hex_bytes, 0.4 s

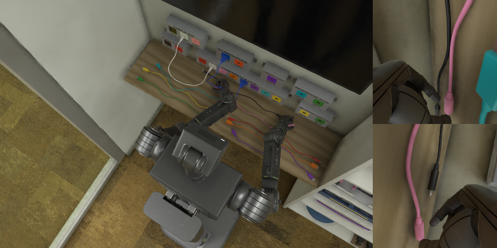R 406 1621 567, 77 63 8, -11 0 99, 11, tips 12 22 104, 13 56 105, 5 37 62, -8 34 55, -18 33 50. L 38 1622 790, -67 62 42, -53 0 -85, 11, tips 13 -23 105, 13 -56 106, 6 -36 62, -8 -33 56, -18 -33 50. Base. Camera 2504, -7 94 34, 100 7 0

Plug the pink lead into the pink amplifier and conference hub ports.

85B7FB842802807808F5A8008528008027C97FF8008008008008008008008008008558028437D67FC7EAFA47F87B380180686F801800800800800800800800800800800800800
